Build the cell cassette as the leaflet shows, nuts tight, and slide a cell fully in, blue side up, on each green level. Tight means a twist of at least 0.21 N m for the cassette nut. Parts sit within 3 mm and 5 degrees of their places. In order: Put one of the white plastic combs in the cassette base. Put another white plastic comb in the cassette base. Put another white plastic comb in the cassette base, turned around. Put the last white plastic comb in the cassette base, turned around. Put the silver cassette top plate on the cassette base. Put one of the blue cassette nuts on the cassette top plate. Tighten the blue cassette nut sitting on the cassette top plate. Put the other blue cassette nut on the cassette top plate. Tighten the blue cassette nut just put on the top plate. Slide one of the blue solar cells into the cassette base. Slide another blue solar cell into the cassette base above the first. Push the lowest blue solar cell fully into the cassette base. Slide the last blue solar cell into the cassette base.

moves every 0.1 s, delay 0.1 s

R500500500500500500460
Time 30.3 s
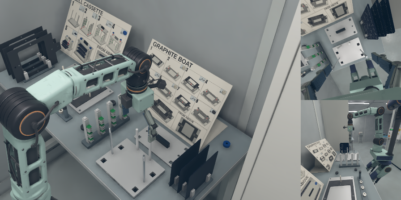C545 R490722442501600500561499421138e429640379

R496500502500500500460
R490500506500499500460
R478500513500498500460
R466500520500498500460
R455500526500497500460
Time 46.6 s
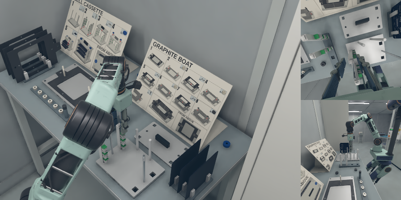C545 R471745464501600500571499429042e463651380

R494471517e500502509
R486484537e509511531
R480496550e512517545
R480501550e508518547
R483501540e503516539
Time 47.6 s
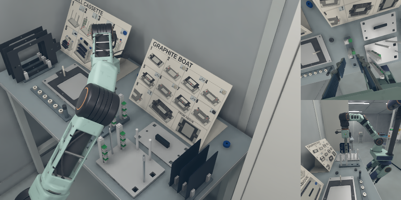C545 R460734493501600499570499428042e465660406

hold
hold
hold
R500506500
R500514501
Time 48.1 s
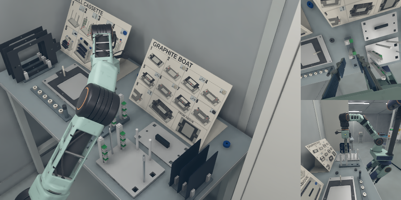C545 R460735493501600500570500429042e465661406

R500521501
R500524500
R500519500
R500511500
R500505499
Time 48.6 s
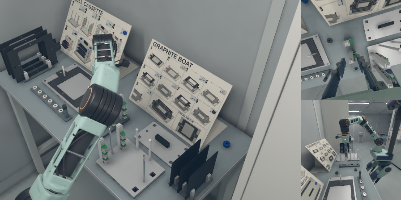C545 R459745493501600500570500429042e467662407

Re503501499
R500500500
hold
hold
R500500500500500500460
R500500500500500500460
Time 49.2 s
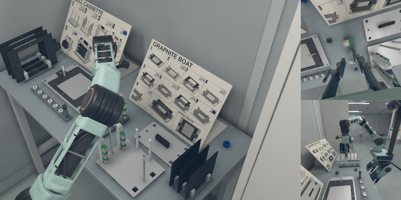C545 R460746493501600500570500429042e468663407

R500500500500500500460
R500500500500500500466
hold
hold
hold
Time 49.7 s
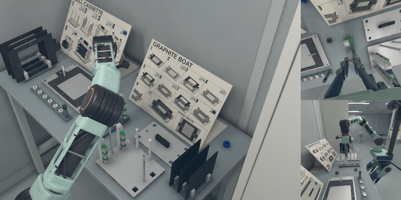C545 R460746493501600500570500429017e468663407

hold
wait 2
R500494500
R500485499500498500500
R502472494500491500500
R505462488500482500500
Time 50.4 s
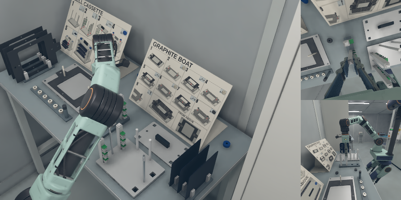C545 R460743493501600500571500429017e467662407

R508454479500470500500e502490477
R510450474500461500500e505492473
R511447471500457500500e505493473
R511447469500455500500e504494474
R512452466499454500500e506496474
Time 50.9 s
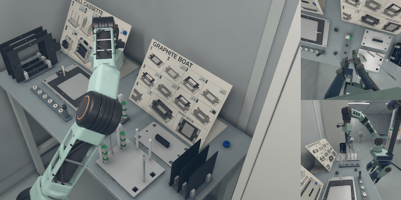C545 R464718482501600502598499480017e468657394

R514460462499455500500e510500473
R516470457499455501500e515503468
R518479451499455501500e513503460
R519491447499455500500e508502453
R519503446500455500500e506505449
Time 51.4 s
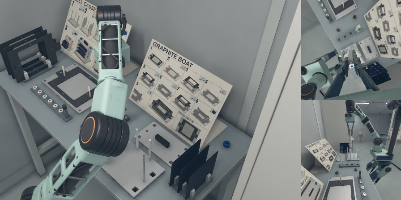C545 R471699460501600502580498560017e473656375

R518516448500454500500e508510449
R516526453499456500500e509514454
R514537460499456500500e514521459
R512545464499455500500e518527462
R510548468500457501500e523535468
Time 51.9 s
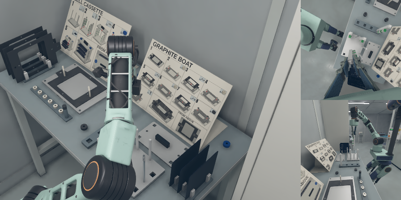C545 R480709434501600501508499600017e478663349

R508545473500461501500e519533472
R508541477500465500500e511527475
R507535480500470500500e510526479
R505528484500477500500
R504524488500482500500
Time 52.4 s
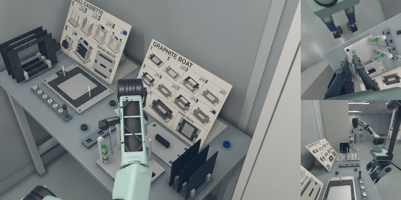C545 R485732420500600501442500581017e487679333

R502517493500490500500
R500511498
hold
R500502501
hold
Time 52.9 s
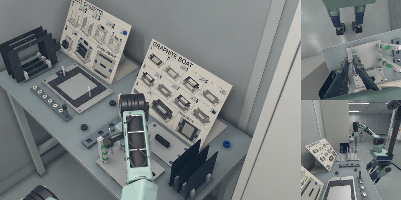C545 R486741416500600500429500570017e490686330

hold
hold
R502502499499500499500
R504504499499500497500
R503508500
R501511500
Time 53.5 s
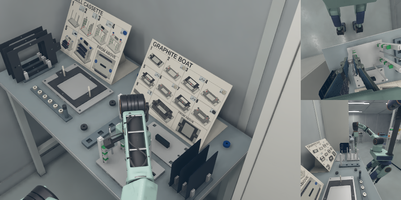C545 R487742416502600499429502570017e490686330

R500510500
R499508500
hold
R500502500
hold
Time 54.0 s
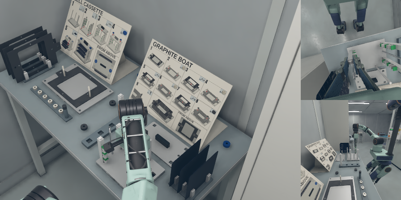C545 R488746416503600500429502571017e490687330

hold
R500501500500500500525
hold
hold
hold
hold
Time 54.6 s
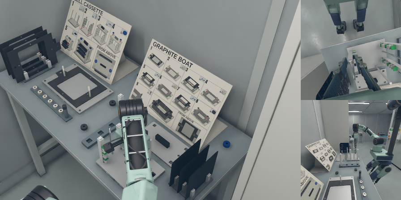C545 R488747416503600499429502571036e490687330

hold
R500496500
R500490500
R500480500500503500500
R500470501500507500500
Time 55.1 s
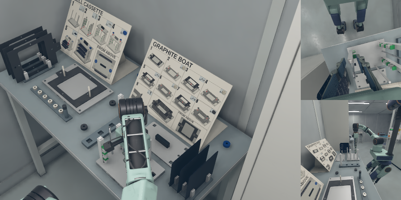C545 R488745416503600500429502571042e490687330

R498471510500516500500
R495483524499530500500
R493494537499540500500
R492498543500544500500
R491499545501546500500
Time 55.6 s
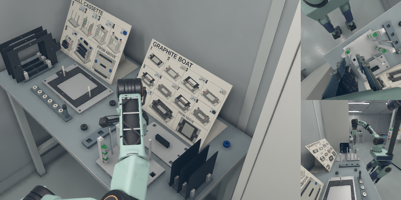C545 R486734426502600498464503593042e484672340

R491500545501546499500
R491500547500547499500e481474547
R491500548501547499500e482480548
R492500546501546499500e483486545
R491500546501546499500e485491544
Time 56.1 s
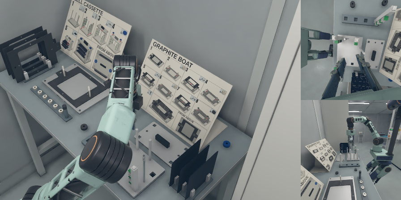C545 R481734451501600497549502587042e474656365

R491500547501546499500e489497544
R491501547501547499500e492502543
R491501546501546499500e493505542
R491501546501546499500e493508542
R491502544501544499500e493510540
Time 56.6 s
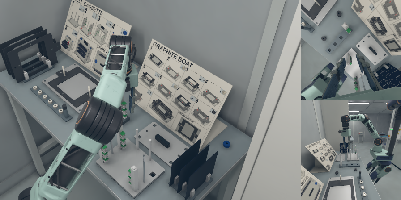C545 R476733476501600498598500518042e468656391

R492502542501541499500e493512538
R493501536501536499500e493512533
R494501531501531499500
R495502525501525499500
R496502520501520499500
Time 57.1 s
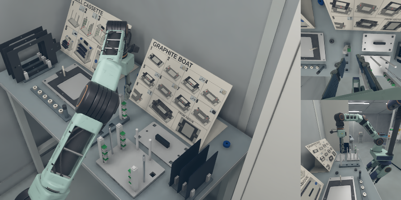C545 R472733497501600500585499448042e464662410

R498502514501514499500
R499503508501508499500
R499504503
R500502501500501500500
hold
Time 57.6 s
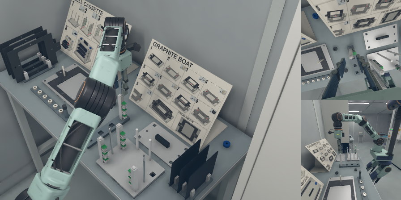C545 R470734504502600500571499430042e462665417

hold
hold
R500506500
R501514500500501500500
R502521499
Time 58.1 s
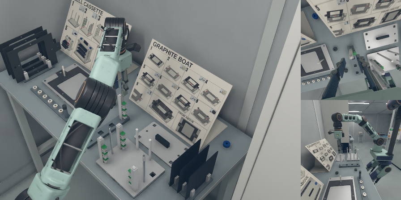C545 R470735504501600500571499429042e462665417

R501523499
R500518500
R500511500
R500505500
R500502500
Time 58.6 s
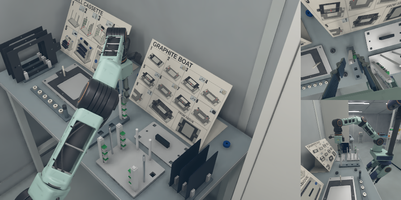C545 R471745504501600500570499429042e464667417

R500501500
R500501500499500500460
R500500500500500500460
R500500500500500500460
hold
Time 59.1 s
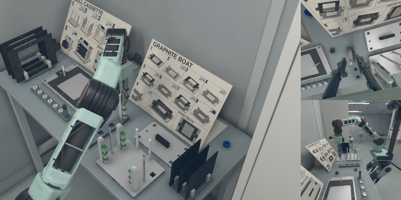C545 R471746504501600500570499429032e464667418

hold
hold
hold
hold
R500494500
